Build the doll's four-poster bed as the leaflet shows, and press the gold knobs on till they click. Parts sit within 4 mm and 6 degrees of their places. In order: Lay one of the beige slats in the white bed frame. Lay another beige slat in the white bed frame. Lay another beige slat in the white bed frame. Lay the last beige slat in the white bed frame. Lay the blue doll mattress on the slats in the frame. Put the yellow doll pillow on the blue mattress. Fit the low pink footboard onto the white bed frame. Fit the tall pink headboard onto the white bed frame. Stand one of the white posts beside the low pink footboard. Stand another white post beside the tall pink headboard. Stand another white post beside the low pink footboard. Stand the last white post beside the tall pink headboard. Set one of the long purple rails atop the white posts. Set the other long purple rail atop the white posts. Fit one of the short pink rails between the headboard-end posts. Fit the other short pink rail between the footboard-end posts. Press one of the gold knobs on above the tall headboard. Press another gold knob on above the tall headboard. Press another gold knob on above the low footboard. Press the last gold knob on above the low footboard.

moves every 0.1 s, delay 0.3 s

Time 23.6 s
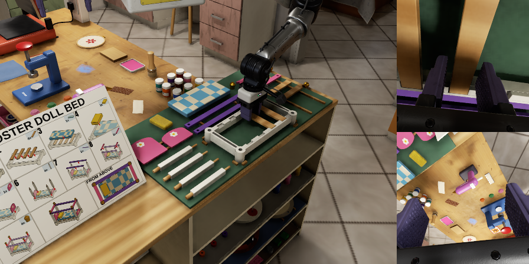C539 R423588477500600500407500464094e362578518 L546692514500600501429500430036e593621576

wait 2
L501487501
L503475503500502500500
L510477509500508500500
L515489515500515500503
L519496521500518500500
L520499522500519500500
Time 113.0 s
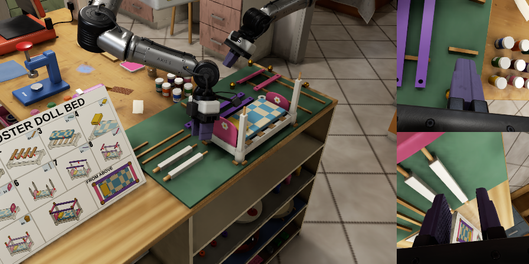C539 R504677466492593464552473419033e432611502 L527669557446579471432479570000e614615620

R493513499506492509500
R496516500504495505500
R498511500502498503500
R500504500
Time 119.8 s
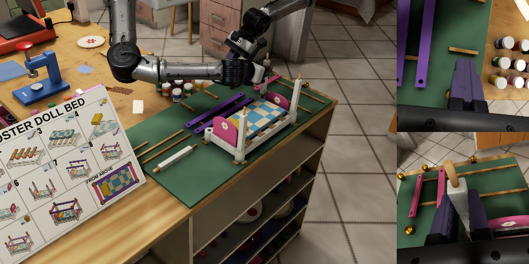C539 R559662539567534566570500429016e447642513 L527669557446579471432479570000e614615620

R500510500
R500508500
R500506500
R500504500500500500517
R500502500
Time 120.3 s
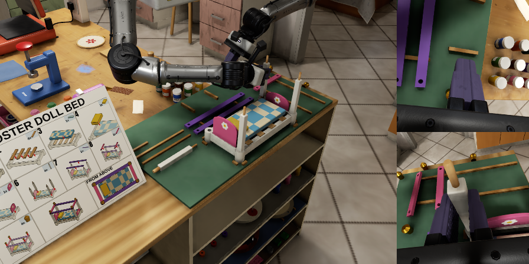C539 R559664539567534566570500429016e447644514 L527669557446579471432479570000e614615620

hold
hold
hold
hold
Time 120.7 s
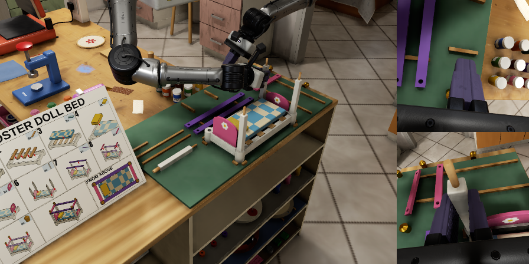C539 R559666539567534566570500429016e447645515 L527669557446579471432479570000e614615620

hold
hold
R494488494
R489475489500500501500
R487466487495500505500e490468483
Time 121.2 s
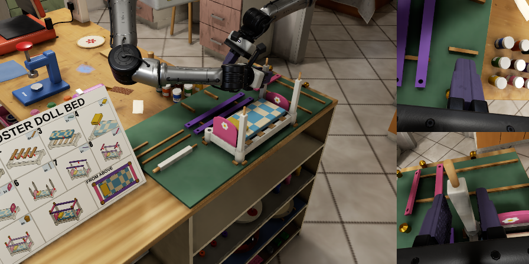C539 R559666539567534566570500429033e447645515 L527669557446579471432479570000e614615620

R488466488490500510500e494456479
R485477484488500513500e493457482
R478493479487500514500e489466487
R472505475487499514500e485473491
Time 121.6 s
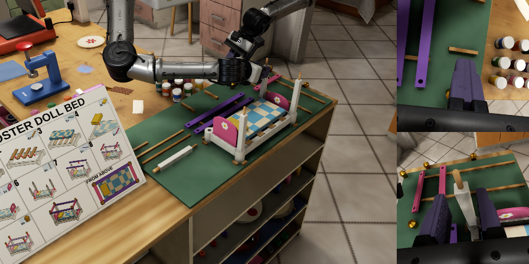C539 R555658535566537565570500429033e443638511 L527669557446579471432479570000e614615620

R468511471486499514500e484477493
R467514469486500514500e483479495
R467514469487500513500e484481496
R467513469487500513500
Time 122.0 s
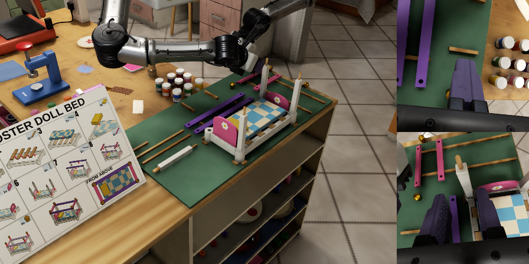C539 R547653527557560556570500429033e439623505 L527669557446579471432479570000e614615620

R467513469486500514500
R467513469486500514500
R467513469487500514500
R466513468487500514500
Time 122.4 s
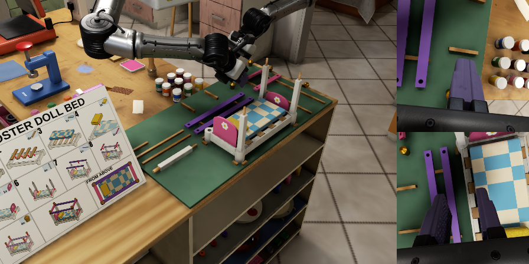C539 R533659514543580542570500429033e432615503 L527669557446579471432479570000e614615620

R466512468486500514500e493487499
R467512468486500514500
R467511468486500514500
R466512469486500514500
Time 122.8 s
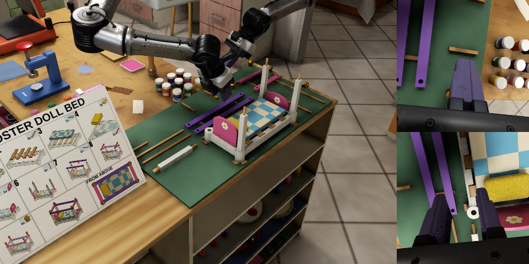C539 R519664501526593525570500429033e427611503 L527669557446579471432479570000e614615620

R466512469486500514500
R469513470487500514500
R472516473487500514500
R477521479486499514500e506500499
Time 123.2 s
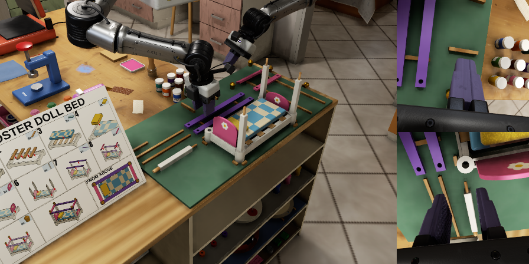C539 R505669487506600506570500429033e424607503 L527669557446579471432479570000e614615620

R483527485487499513500
R491527491490500510500
R497524496493500507500
R500514499
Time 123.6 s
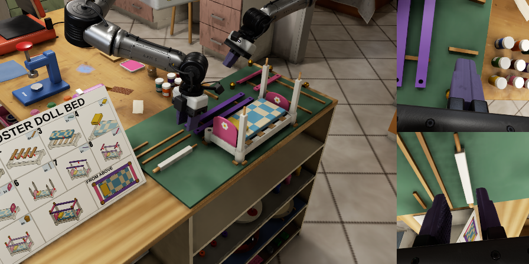C539 R493676476486598486570500429033e424607503 L527669557446579471432479570000e614614620

hold
hold
hold
R500513500
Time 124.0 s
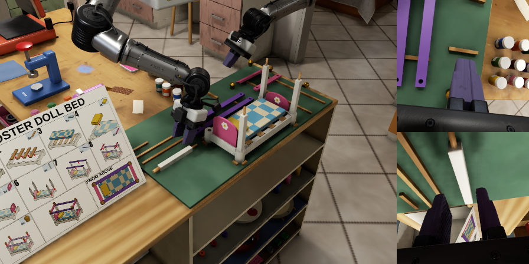C539 R490685474476594476571500429033e428610503 L527669557446579471432479570000e614614620

R500525500500501500500
R499530501
R500525501
R500519500
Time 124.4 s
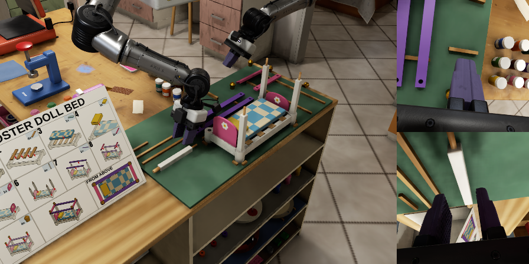C539 R490687473476594476571500429033e429611503 L527669557446579471432479570000e614614620

R500511500
R500505500
hold
hold
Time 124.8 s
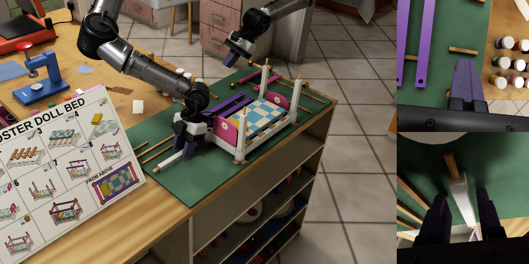C539 R490698474475594476570500429033e431617504 L527669557446579471432479570000e614614620

R500500500500500500467
hold
hold
hold
hold
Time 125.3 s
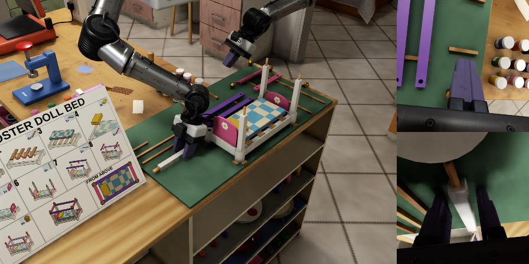C539 R490699474475594476570500429033e432618504 L527669557446579471432479570000e614614620

hold
hold
hold
R501488500499501499500
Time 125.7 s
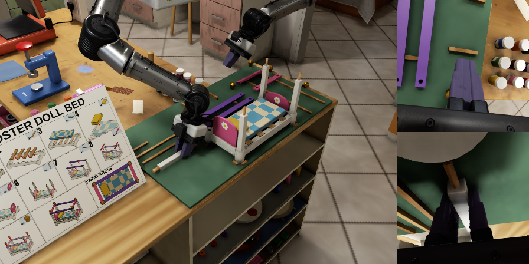C539 R490699474475594476570500429016e432618504 L527669557446579471432479570000e614614620

R502477501498502497500e491486498
R503475501495506493500e489486498
R504481503492509490500
R506483505491511488500
R507483505492511487500
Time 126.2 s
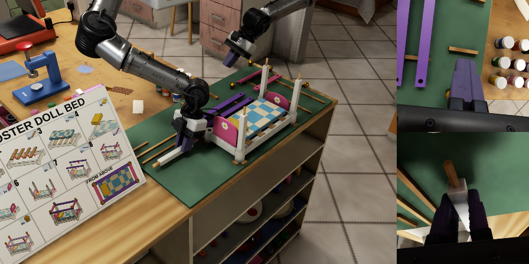C539 R491693474478594474568496427016e430615503 L527669557446579471432479570000e614614620

R507484505492511486500
R507484505492512486500
R506484506493511485500
R507483505494511485500
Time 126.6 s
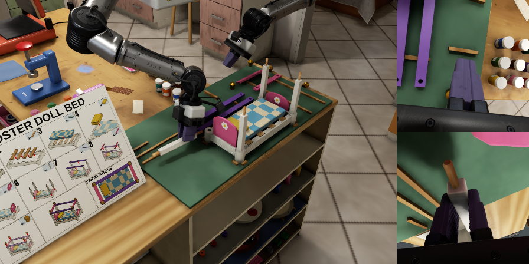C539 R493686476490593465554476419016e424612504 L527669557446579471432479570000e614614620

R507483504494511485500
R507483504494511485500
R507483505495510484500
R506483505496510484500
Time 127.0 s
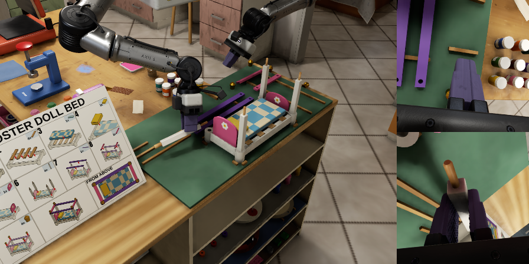C539 R496679478503590457532458415016e418612505 L527669557446579471432479570000e614614620

R506483505496510484500
R507483505496509484500
R507482506497509483500
R507483506498509483500
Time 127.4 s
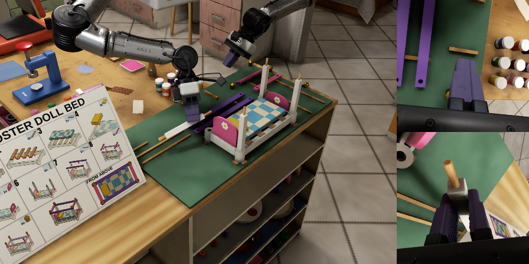C539 R499672480516585449508447415016e413612506 L527669557446579471432479570000e614614620

R507483505498509482500
R507483505499508482500e492499503
R506483506499507482500
R506482506499507482500
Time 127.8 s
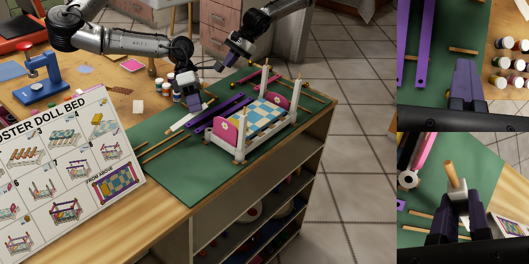C539 R502664482529577443484445418016e409613507 L527669557446579471432479570000e614614620

R506483506500507482500
R507482506501507482500
R507482505501506482500
R507482505501506482500
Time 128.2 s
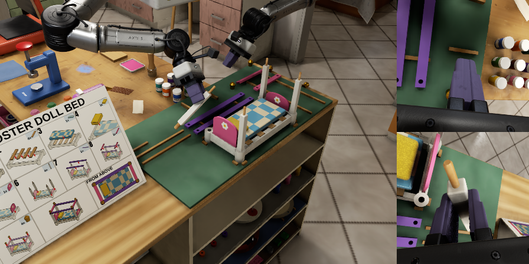C539 R504657485541567438461451422016e405613509 L527669557446579471432479570000e614614620

R506482506502505481500
R506482506502505481500
R506482506502504481500
R507482506503504481500
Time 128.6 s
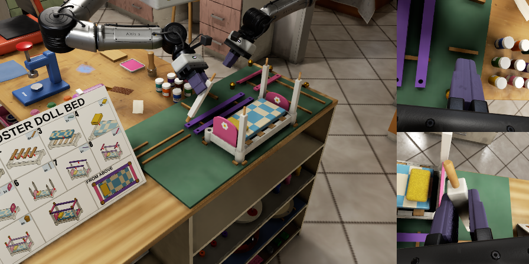C539 R507649487552556435443466426016e403615510 L527669557446579471432479570000e614614620

R506483506504503481500
R506487505503502482500e497503502
R504499504502501487500e498505502
R502509502501501493500
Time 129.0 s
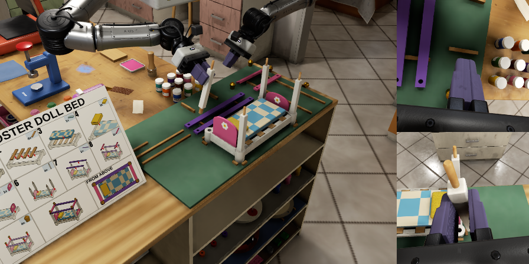C539 R510642490561543433431487428016e400617512 L527669557446579471432479570000e614614620

R500510501
hold
R500501500
hold
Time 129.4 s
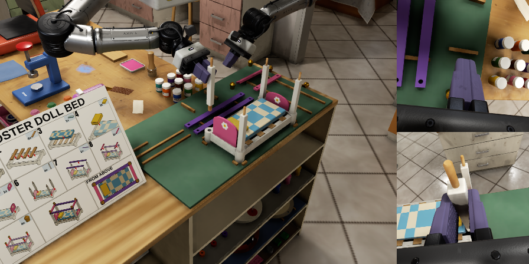C539 R511642491566534433429500430016e400620513 L527669557446579471432479570000e614615620

R500502500
R500510500
R500520500
R500530500
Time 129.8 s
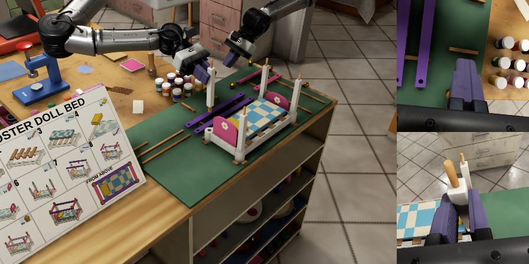C539 R511643491566534433429500430016e400621513 L527669557446579471432479570000e614615620

R500535500
R500531500
R500523500
R500515500
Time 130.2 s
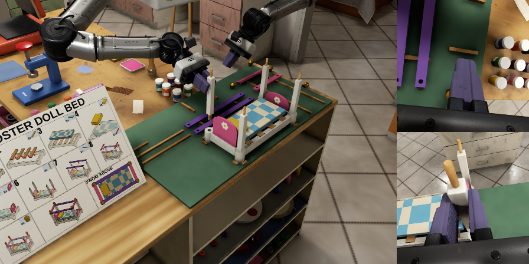C539 R511652491566534433429500430016e400624514 L527669557446579471432479570000e614615620

R500510500
R500505500
hold
hold
